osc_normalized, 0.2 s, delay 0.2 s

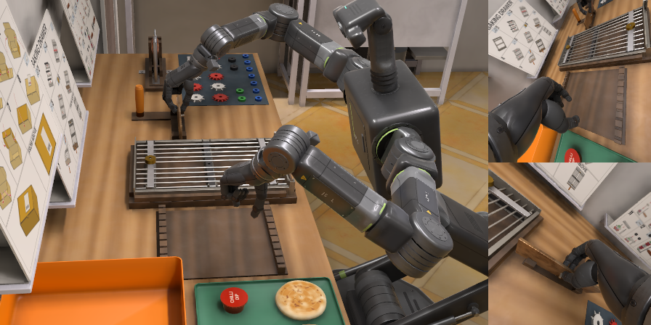R 589 -254 889, 0 0 -100, 100 1 0, 7, tips 15 37 125, 24 59 125, 6 58 125, -10 40 66, -22 39 60. L 470 342 971, 0 0 -100, -64 77 0, 21, tips 15 -21 124, 15 -72 126, 6 -44 74, -10 -40 66, -21 -39 60. Base. Camera 639 1454 1803, -12 -83 -54, -99 11 5

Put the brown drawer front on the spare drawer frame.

[0.000, 0.000, 0.000, 0.000, 0.000, 0.000, 1.00, -0.006, -0.026, 0.001, 0.001, -0.017, 0.001, 0.000, 0.019, 0.001, 0.000, 0.000, 0.000, 0.000, 0.000, 0.000, 0.000, 0.000, 0.000, 0.000, 0.000, 0.000, 0.55, 0.000, 0.000, 0.000, 0.000, 0.000, 0.000, 0.000, 0.000, 0.000, 0.000, 0.000, 0.000, 0.000, 0.000, 0.000, 0.000, 0.000, 0.000]
